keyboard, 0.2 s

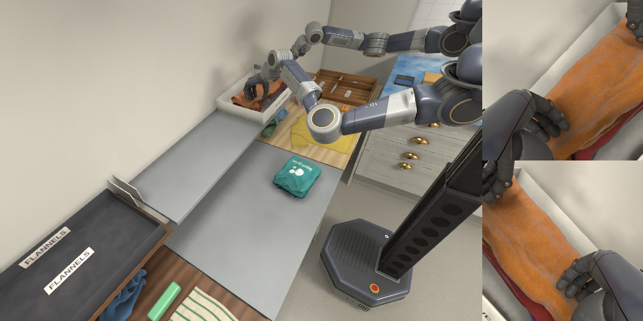R 146 546 1072, -5 100 2, -95 -5 31, 39, tips 15 21 125, 21 75 125, 4 73 125, -12 74 122, -28 76 109. L 33 546 920, -3 100 4, 67 5 -74, 38, tips 15 -20 124, 21 -73 125, 4 -73 125, -12 -74 122, -28 -76 110. Base. Camera 978, -6 71 70, 100 8 0

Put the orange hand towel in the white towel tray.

R> d3 r16 s2 i1 j2 thumb 0 -1 0 ring 0 1 0 little 0 1 0 L> d3 r17 s2 i2 j2 z2 thumb 0 1 0 middle 0 -1 0
